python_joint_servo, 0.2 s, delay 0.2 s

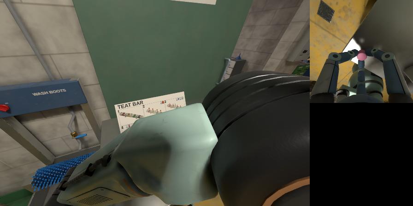R joints -56 7 122 -14 45 148, 208 315 35, 1 0 -100, 14 -99 0, 20, tips 0 -17 146, 16 10 146, -16 9 146. Torso joints 127. Base. Camera 71 179 574, 77 -29 -56, -36 -93 0
arm.servo_j([-0.985, 0.123, 2.121, -0.252, 0.793, 2.584])
arm.gripper.move(0.020)
arm.move_thumb(0.000, -0.017, 0.146)
arm.move_index(0.016, 0.010, 0.146)
arm.move_middle(-0.016, 0.009, 0.146)
torso.move(0.127)
base.move(0.000, 0.000, 0.000)

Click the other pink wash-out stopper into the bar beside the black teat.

arm.servo_j([-0.805, 0.020, 2.096, -0.201, 0.890, 2.391])
arm.gripper.move(0.006)
arm.move_thumb(0.000, -0.009, 0.143)
arm.move_index(0.006, 0.004, 0.141)
arm.move_middle(-0.006, 0.003, 0.141)
